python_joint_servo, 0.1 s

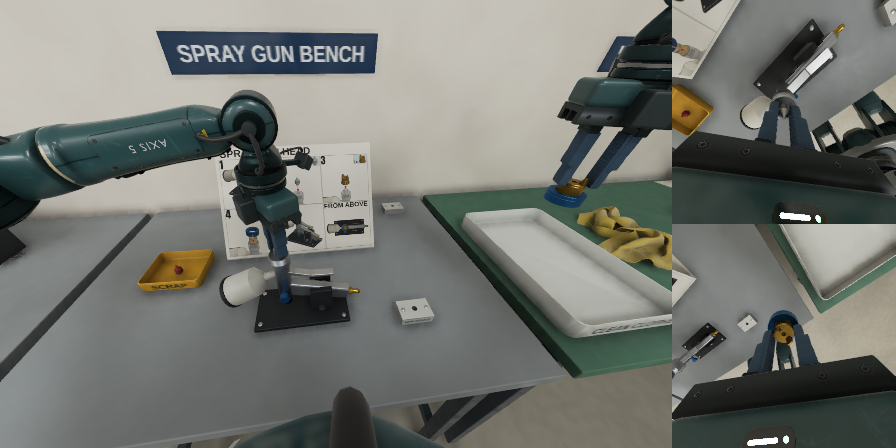R joints 131 56 -104 88 -67 111 -134, 440 -335 316, 0 1 -100, -22 -98 -1, 28. L joints 103 38 -86 109 -76 98 -154, 406 125 186, 0 0 -100, -73 -69 0, 16. Torso joints 363. Base. Camera 116 5 456, 80 4 -60, 5 -100 0
right.servo_j([2.281, 0.970, -1.809, 1.530, -1.178, 1.932, -2.332])
right.gripper.move(0.028)
left.servo_j([1.802, 0.658, -1.500, 1.910, -1.329, 1.708, -2.682])
left.gripper.move(0.016)
torso.move(0.363)
base.move(0.000, 0.000, 0.000)

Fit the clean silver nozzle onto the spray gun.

right.gripper.move(0.000)
left.gripper.move(0.031)
